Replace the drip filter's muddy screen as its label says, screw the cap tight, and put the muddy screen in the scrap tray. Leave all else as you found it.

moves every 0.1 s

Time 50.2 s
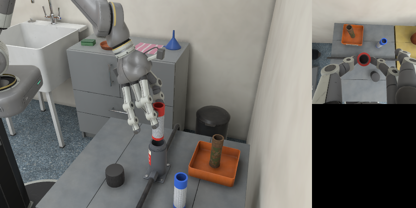C532 R502610425546587484466500406030t500472675i530595676m500525677r470595676e399504487

hold
hold
hold
R499502500
R500504499
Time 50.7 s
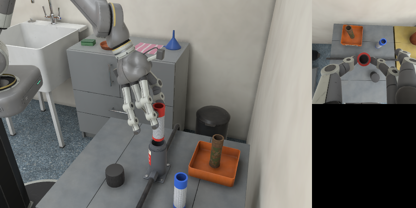C532 R502611425547587483466500406030t500472675i530595676m500525677r470595676e399504487

R500508499
R499512499
R499517499
R500521499
R500528500
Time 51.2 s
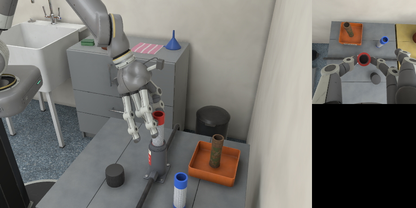C532 R502618424547587483466500406030t500472675i530595676m500525677r470595676e403506486

R500533500
R500534500
R500531500
R499523500
R499514500
